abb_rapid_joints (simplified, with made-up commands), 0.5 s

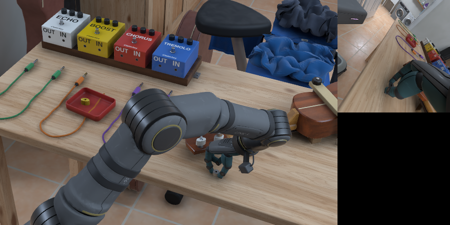R joints 27 32 6 89 31 77 -124, 464 -61 13, 0 0 -100, -3 100 0, 3, tips 13 29 105, 13 53 106, 5 36 62. Torso joints 403. Base. Camera -300 -484 878, 62 47 -63, 63 -77 5
MoveAbsJ [26.5,32.0,6.3,88.5,31.4,77.4,-124.4], v10, fine, tool0;
g_MoveTo 2.7;
Set_thumb [12.8,29.2,104.9];
Set_index [12.9,52.9,105.7];
Set_middle [5.4,36.2,61.9];
Set_torso [403.4];
Set_base [0.0,0.0,0.0];

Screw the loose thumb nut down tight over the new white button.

MoveAbsJ [25.4,32.0,7.9,79.1,27.1,89.7,-125.8], v80, fine, tool0;
g_MoveTo 0.0;
Set_thumb [13.8,39.9,100.7];
Set_index [14.9,42.8,101.9];
Set_middle [5.4,36.4,57.3];
Set_base [0.0,0.1,0.0];
